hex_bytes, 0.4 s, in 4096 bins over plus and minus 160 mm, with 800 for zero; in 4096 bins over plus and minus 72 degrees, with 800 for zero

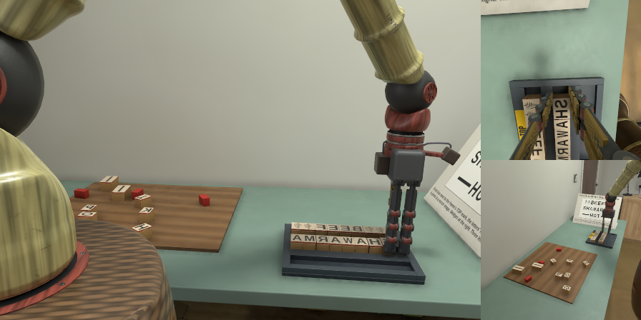R 294 342 749, -1 100 0, -12 0 -99, 33. Base. Camera 386, 0 25 97, 100 0 0

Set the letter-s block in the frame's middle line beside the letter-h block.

7F67F9821800800800AAA800800800
